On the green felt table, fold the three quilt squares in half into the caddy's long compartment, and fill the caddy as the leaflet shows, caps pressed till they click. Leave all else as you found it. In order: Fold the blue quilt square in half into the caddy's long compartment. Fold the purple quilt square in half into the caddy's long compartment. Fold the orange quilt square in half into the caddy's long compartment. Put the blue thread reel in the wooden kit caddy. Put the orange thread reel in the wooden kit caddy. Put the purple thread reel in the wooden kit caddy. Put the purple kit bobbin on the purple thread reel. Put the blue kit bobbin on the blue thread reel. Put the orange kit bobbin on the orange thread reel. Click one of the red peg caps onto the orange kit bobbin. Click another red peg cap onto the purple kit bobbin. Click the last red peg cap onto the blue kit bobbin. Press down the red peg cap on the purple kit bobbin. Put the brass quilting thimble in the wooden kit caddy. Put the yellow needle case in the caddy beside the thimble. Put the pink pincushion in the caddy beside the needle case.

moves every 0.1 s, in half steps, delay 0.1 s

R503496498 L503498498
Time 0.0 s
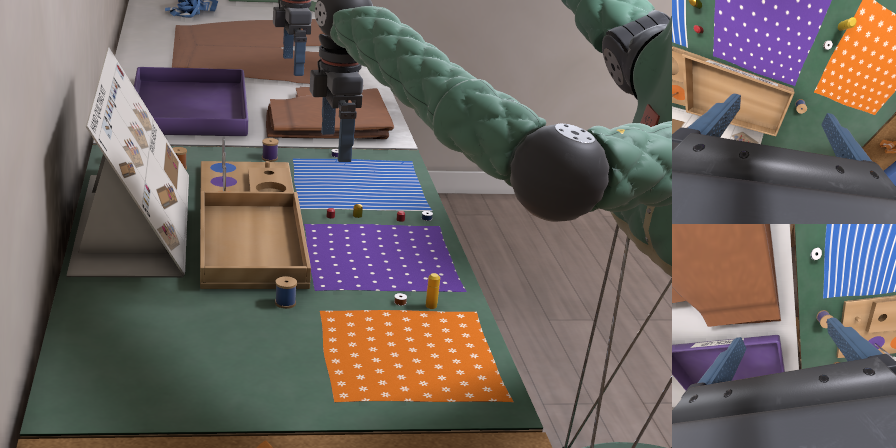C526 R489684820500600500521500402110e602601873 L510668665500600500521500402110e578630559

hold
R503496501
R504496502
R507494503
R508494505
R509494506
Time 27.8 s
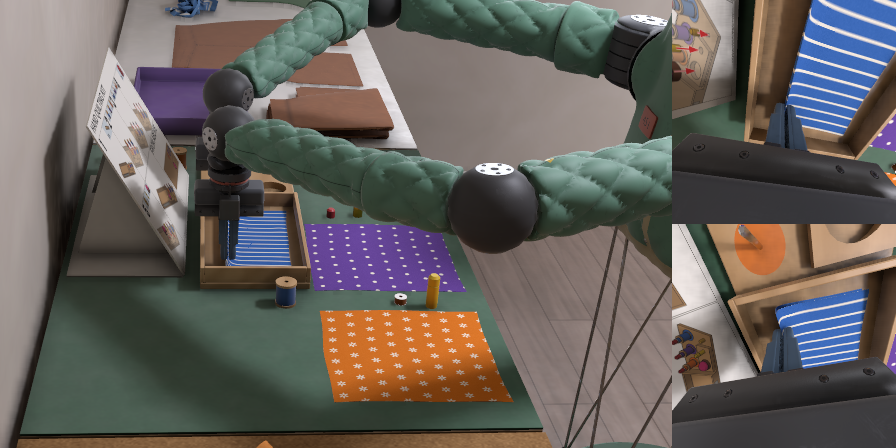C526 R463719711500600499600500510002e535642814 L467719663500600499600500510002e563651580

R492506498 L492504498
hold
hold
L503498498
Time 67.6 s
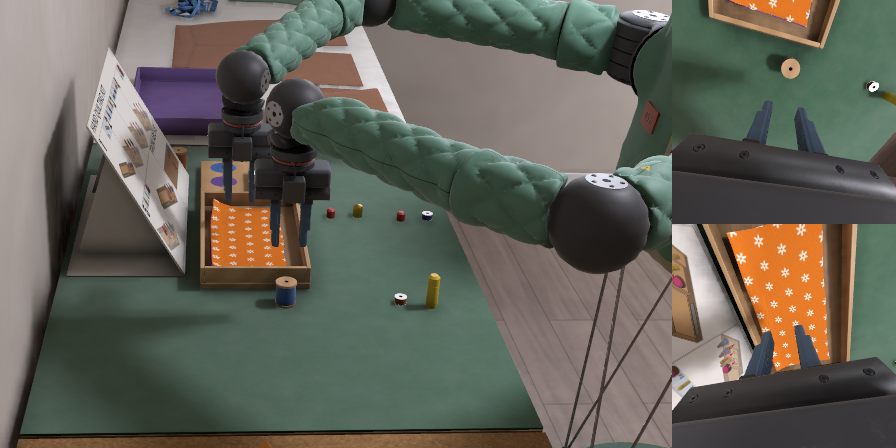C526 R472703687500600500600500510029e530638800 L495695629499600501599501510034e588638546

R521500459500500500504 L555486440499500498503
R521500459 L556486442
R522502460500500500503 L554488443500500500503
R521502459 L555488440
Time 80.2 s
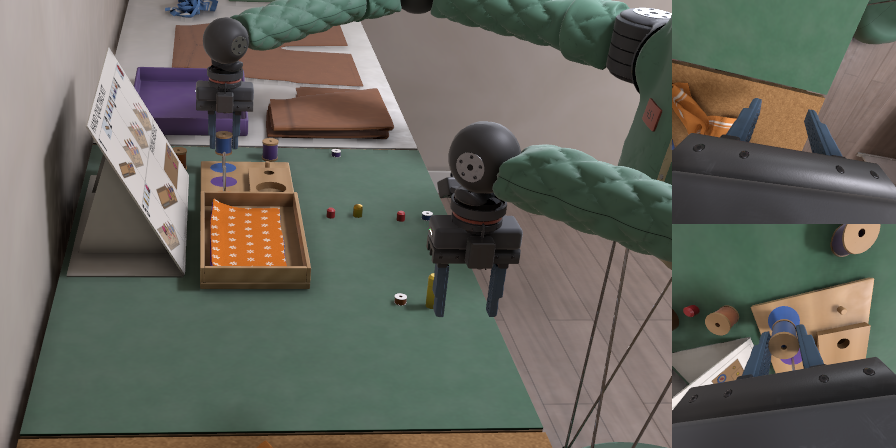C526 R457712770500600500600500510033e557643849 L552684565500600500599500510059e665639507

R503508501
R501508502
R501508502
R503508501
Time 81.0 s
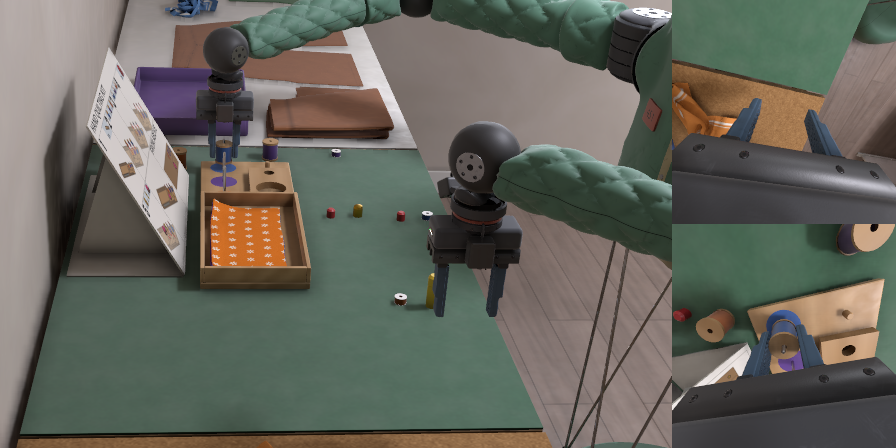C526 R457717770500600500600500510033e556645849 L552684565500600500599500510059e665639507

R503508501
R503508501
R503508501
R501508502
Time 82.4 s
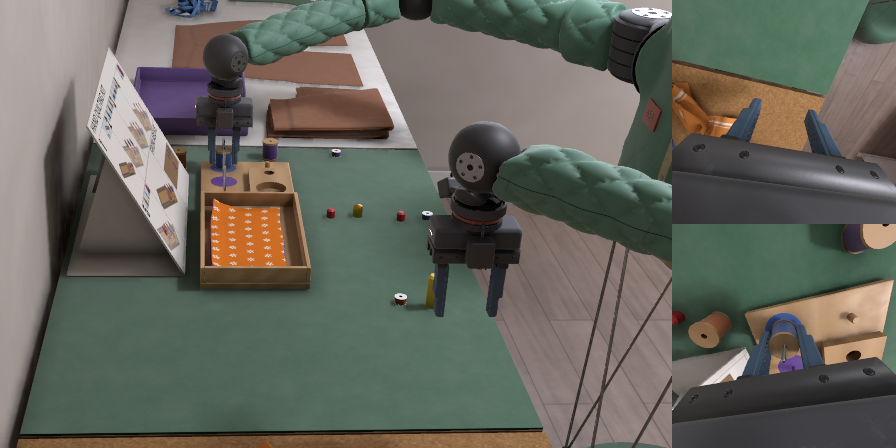C526 R457720770500600500600500510033e556646848 L552684565500600500599500510059e665639507

hold
hold
hold
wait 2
R501488502
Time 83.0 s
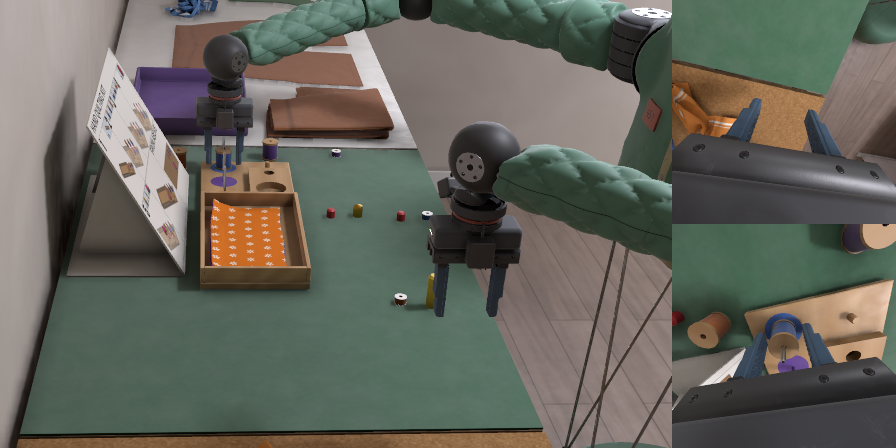C526 R457720770500600500600500510048e556646848 L552684565500600500599500510059e665639507

R501476502
R503464501
R503456501
R500448500
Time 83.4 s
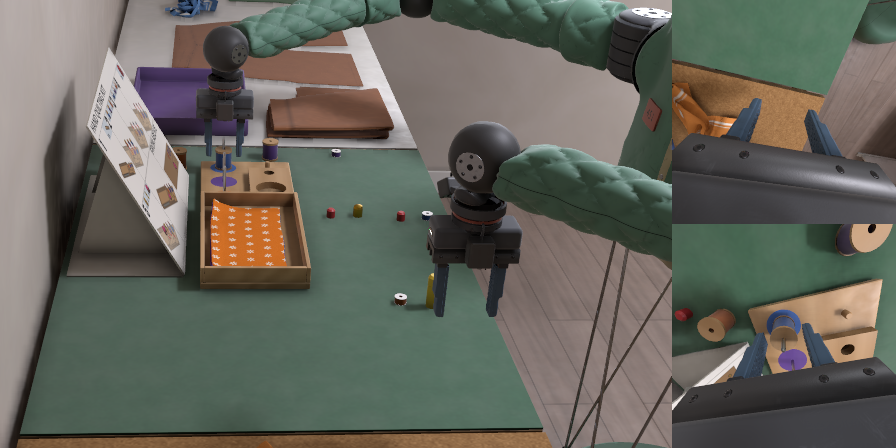C526 R457715770500600500600500510048e557645849 L552684565500600500599500510059e665639507

R498442501502502499500
R492448503502508499500
R486464504500514500500e482484478
R479478504500524500500
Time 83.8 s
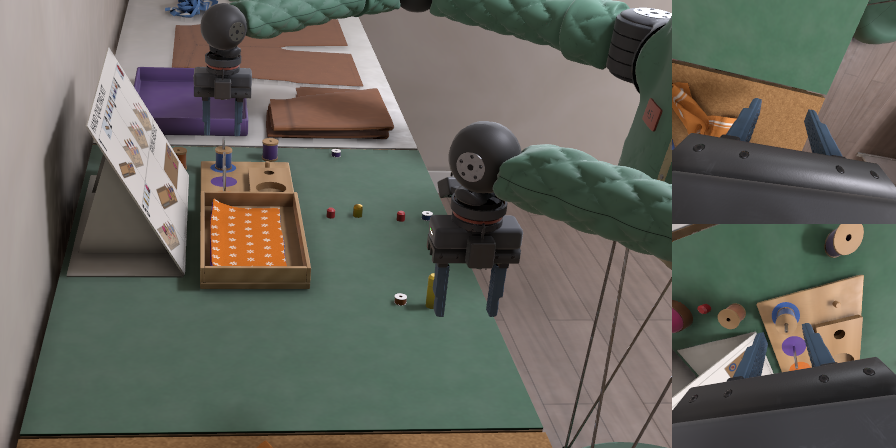C526 R456705770500600501600500506048e556642848 L553684565500600500599500510059e665639507

R475486506500532500500
R474494507500532500500
R472496508500532500500
R473496505500532500500
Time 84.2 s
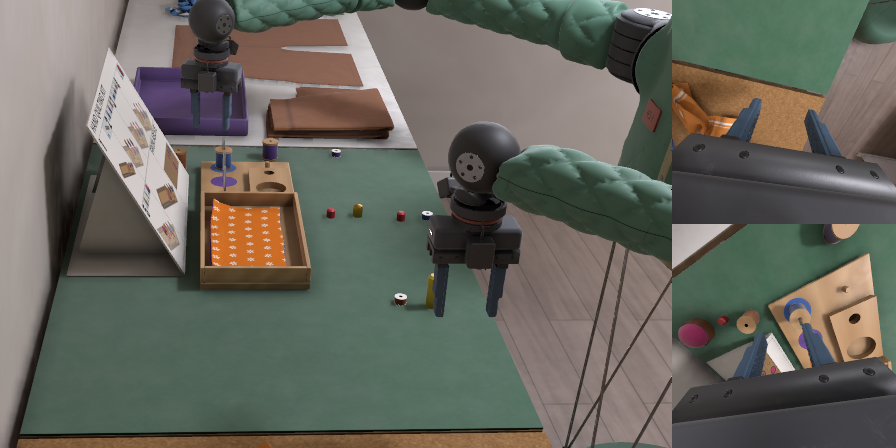C526 R449702771501600500598499480048e553640844 L552684565500600500599500510059e665639507

R473496505501534502500
R472496508501534502500
R472498508500534500500
R473498505498532501500e474500466
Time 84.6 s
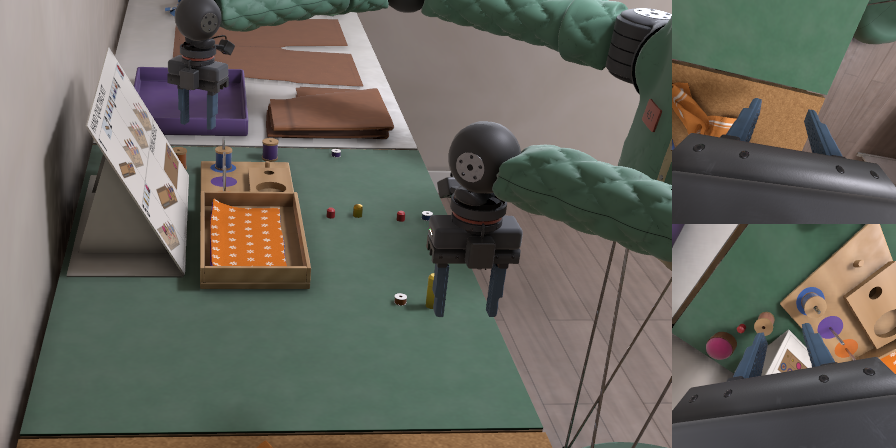C526 R443702773501600501591500458048e551641841 L552684565500600500599500510059e665639507

R474498507499532503503
R474496507501532502500
R477502505500530500500
R482512504500524500500
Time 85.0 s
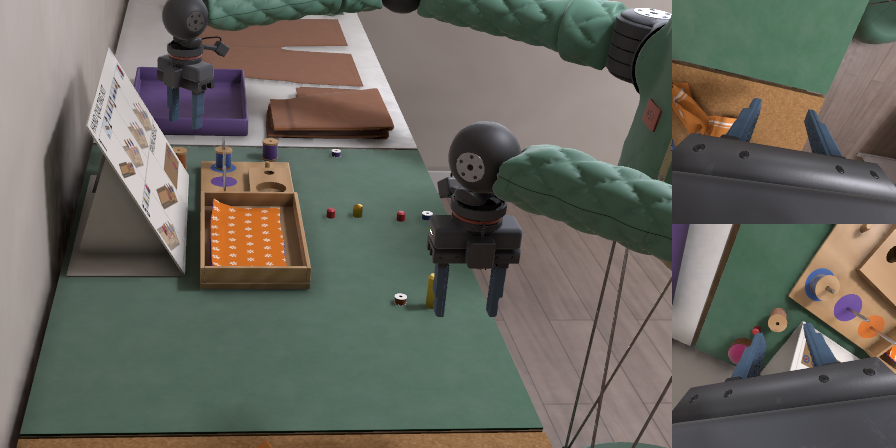C526 R437702774500600500578500438051e548640837 L553684565500600500599500510059e665639507

R487524506500516500500
R494528501
R498528501
R501524502
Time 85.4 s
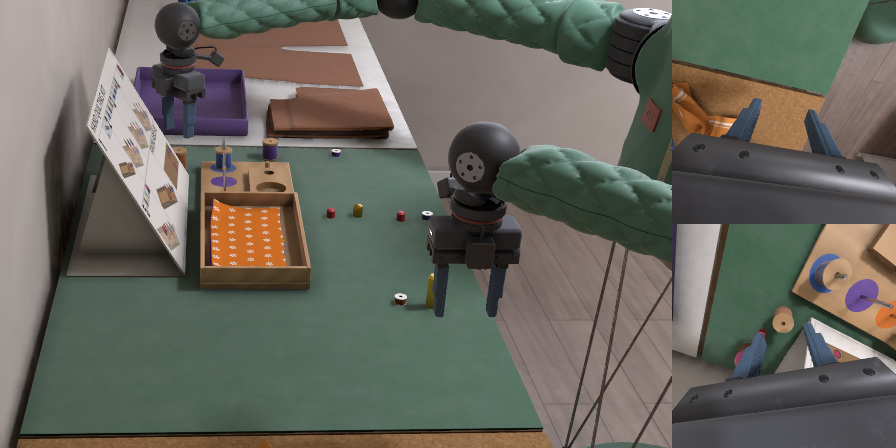C526 R434708774501600500572500430051e546642835 L552684565500600500599500510059e665639507

R503516501
R503506501
hold
hold
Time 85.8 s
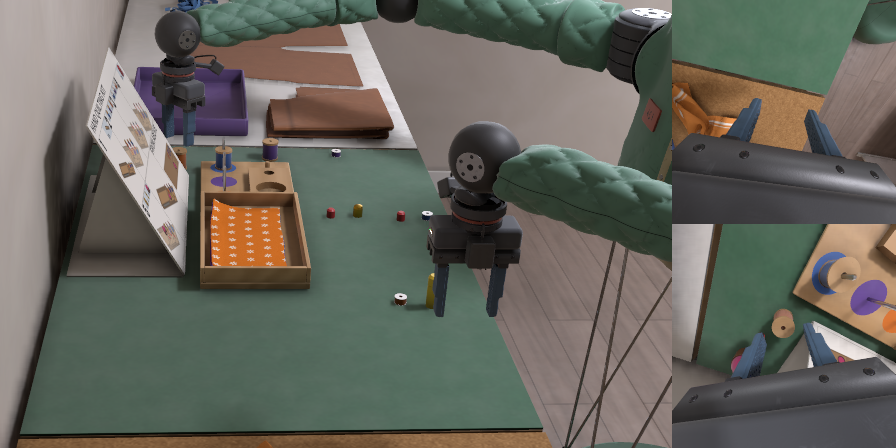C526 R434711774501600500572500430051e546644835 L552684565500600500599500510059e665639507

hold
R501500502
R501504502e492504486
R501508502499502503500e489504486
R500508500
R503508501
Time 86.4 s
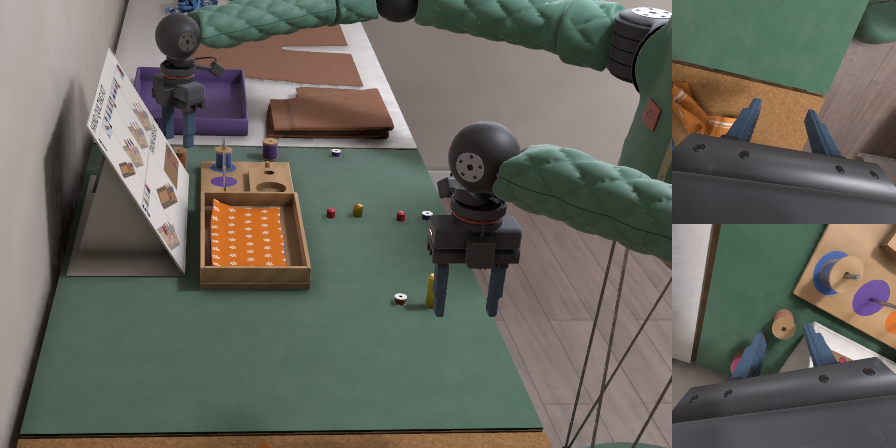C526 R434713774500600500571500430051e546644835 L552684565500600500599500510059e665639507

R503508501
R501508502
R501510502
R503510501
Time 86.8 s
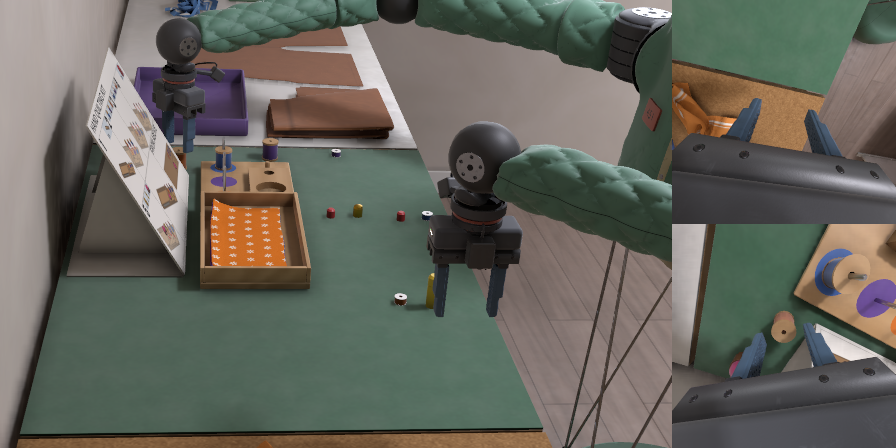C526 R434715774499600500571500430051e546645835 L552684565500600500599500510059e665639507

R503508501
R503508501
R503508501
R503508501
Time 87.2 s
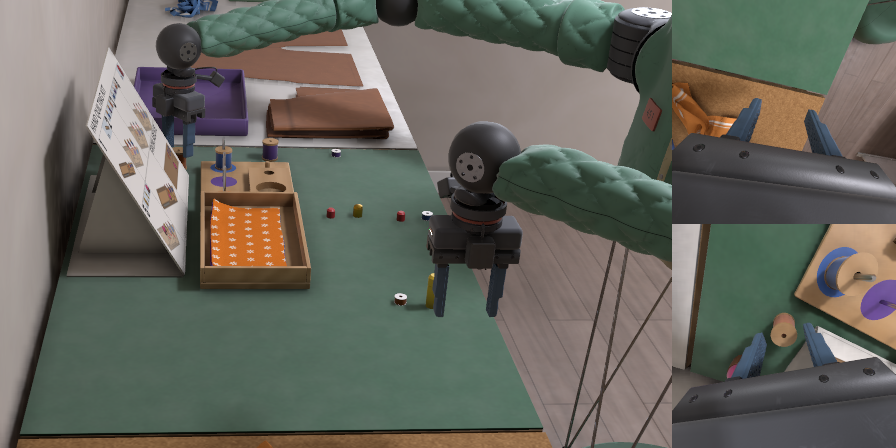C526 R434718774499600500571500430051e546646835 L552684565500600500599500510059e665639507

R501508502
R501508502
R503508501
R503508501
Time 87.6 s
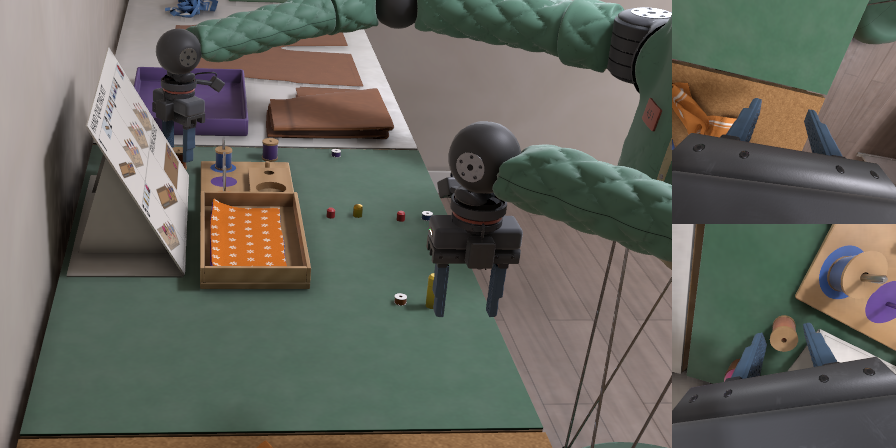C526 R434720774499600500571500430051e546648835 L552684565500600500599500510059e665639507

R503508501
R501508502
R501506502
hold
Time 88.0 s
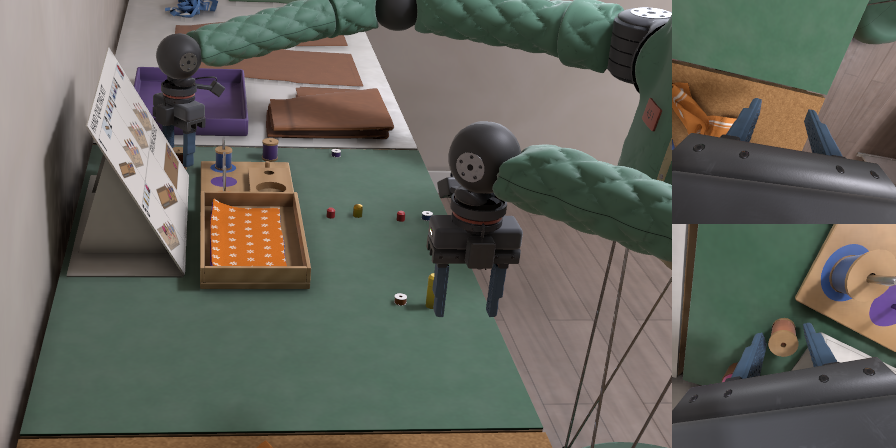C526 R434723774499600500571500430051e546649834 L552684565500600500599500510059e665639507

hold
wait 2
R503496501500500500460
R503496501500500500460
R502496499500500500460
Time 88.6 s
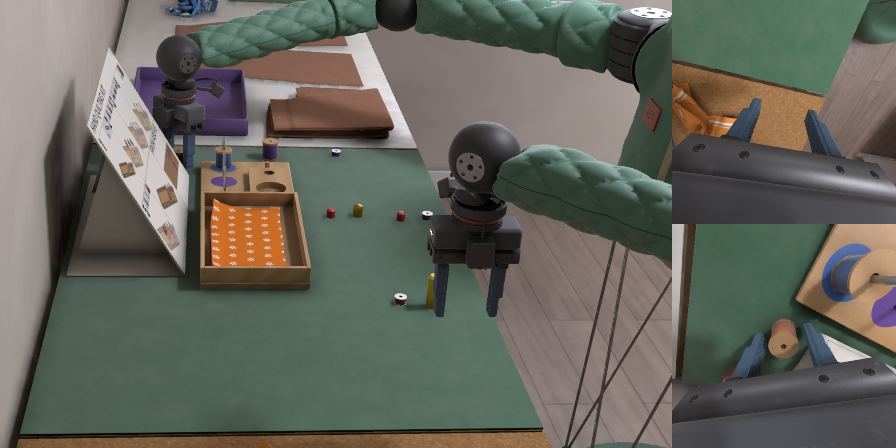C526 R434723774500600500571500430051e546649834 L552684565500600500599500510059e665639507

R501498502500500500460
R501498502500500500490
R501498502500500500490
R503498501500500500490
hold
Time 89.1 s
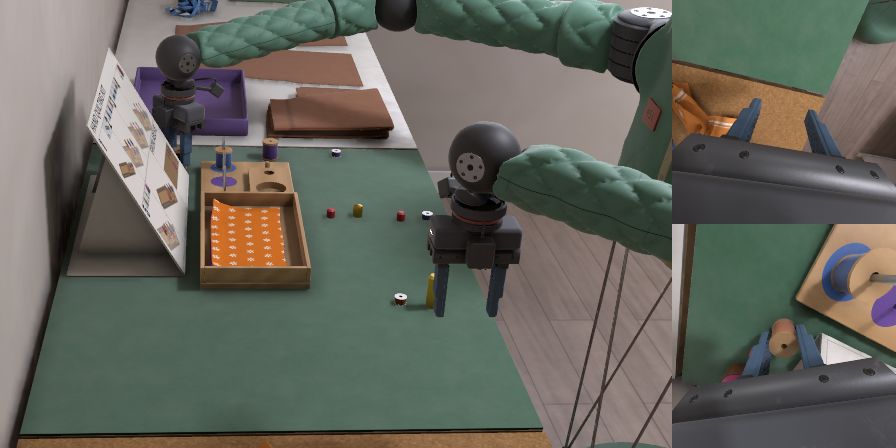C526 R434723774500600500571500430033e545649834 L552684565500600500599500510059e665639507

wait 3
R503488501
R503478501
R501468502e492490486
R501460502e492482486
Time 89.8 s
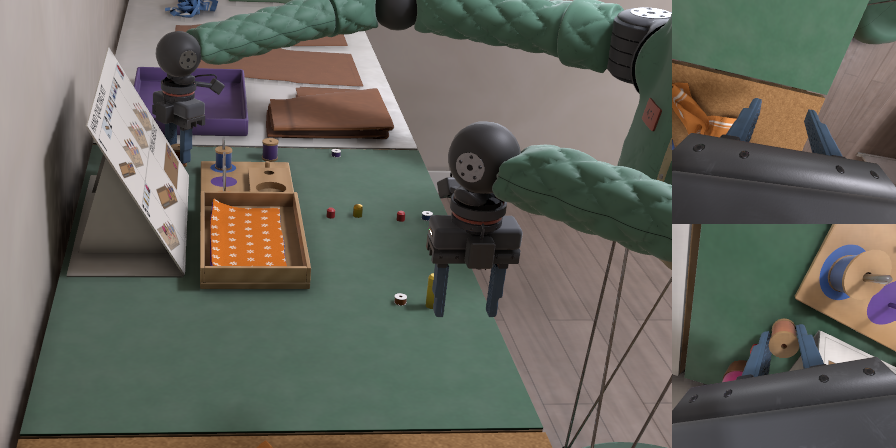C526 R434720774500600500571500430033e546647835 L552684565500600500599500510059e665639507

R503446501
R503438501
R501434502
R503438501500498500500
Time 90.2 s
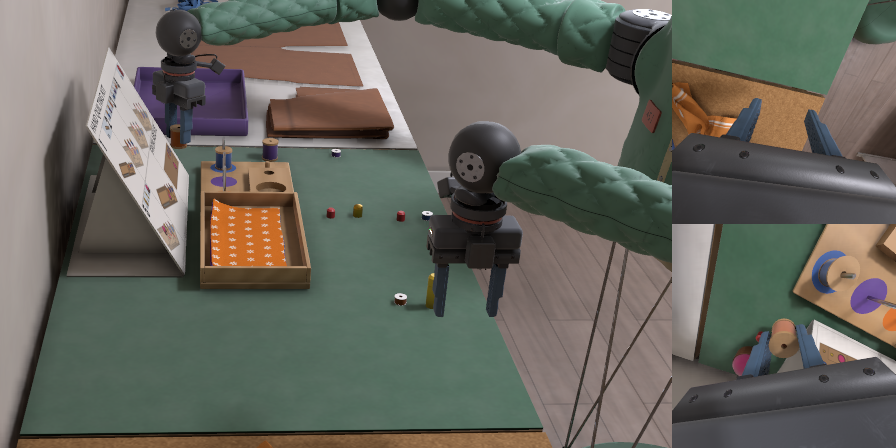C526 R434709774500600500571500430033e546643835 L552684565500600500599500510059e665639507

R508442490500494500500
R515452479500488500500
R525468468500478500500e492488486
R531484459499472498500e492496486
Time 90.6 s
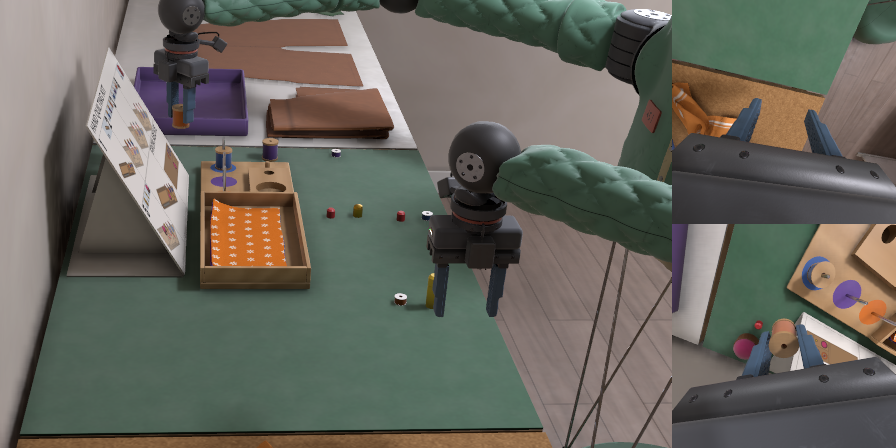C526 R436698771499600500576501435033e547640836 L552684565500600500599500510059e665639507

R534492453499470498500e491500485
R536498452500468500500
R538496451500466500500
R538496451500468500500
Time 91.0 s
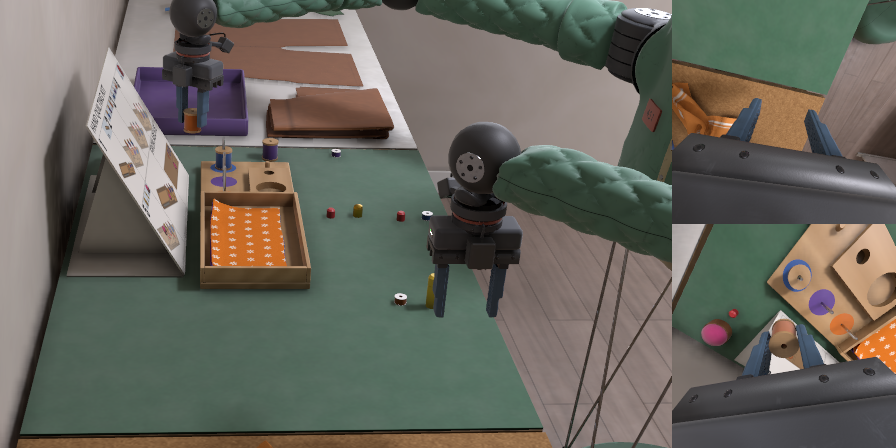C526 R443697761500600500589500455033e547638836 L552684565500600500599500510059e665639507

R537496449500468500500
R535496450500468500500e488502481
R536494452499468498500e487496480
R536494452499468498500
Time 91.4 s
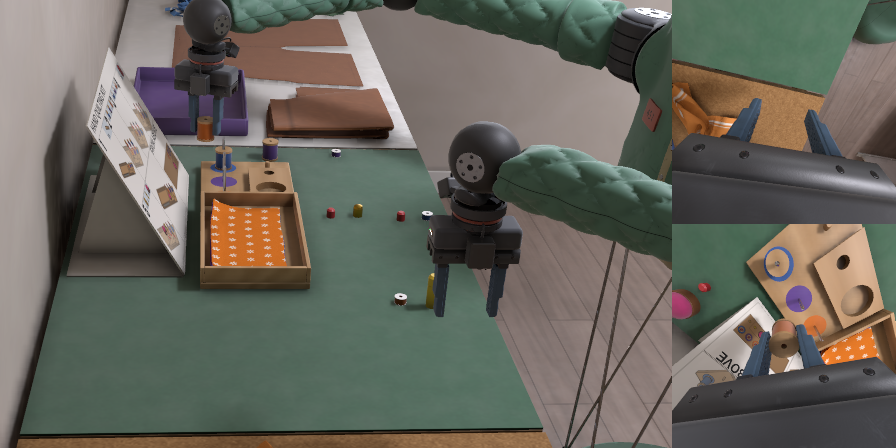C526 R451697750500600500597500478033e546638835 L552684564500600500599500510059e665639507

R536496452500468500500
R534498456500470500500
R531500462498472501500
R525502468498476501500
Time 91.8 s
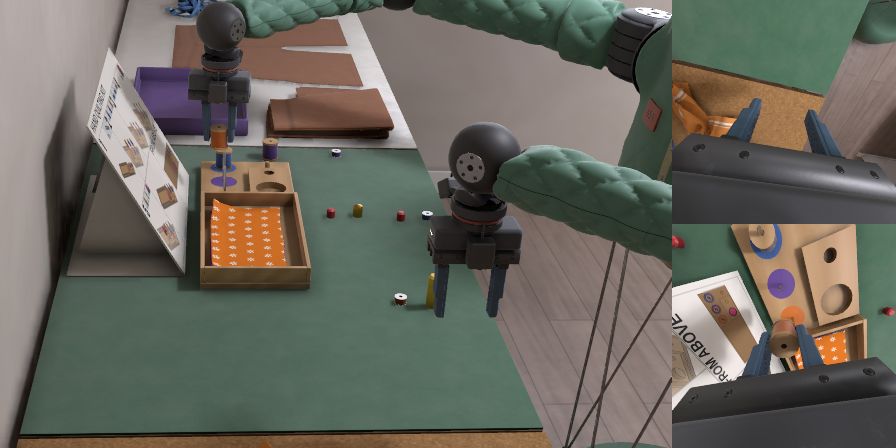C526 R458697739500600500600500501033e545637833 L552684564500600500599500510059e665639507

R516510481499486498500
R509520492
R504522500
R501514502
